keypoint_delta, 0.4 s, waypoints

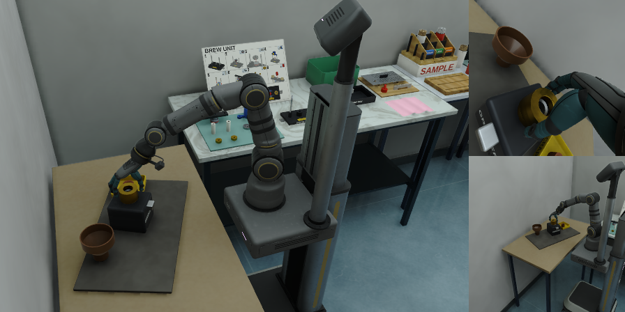R -306 916 1061, 1 100 1, -94 1 -33, 66, tips 13 0 104, 20 79 105, 5 79 105. Base. Camera 1063, 2 59 81, 100 -3 0

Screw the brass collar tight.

R500499500446501547552500450t500500500i500500500m500500500 B500500500
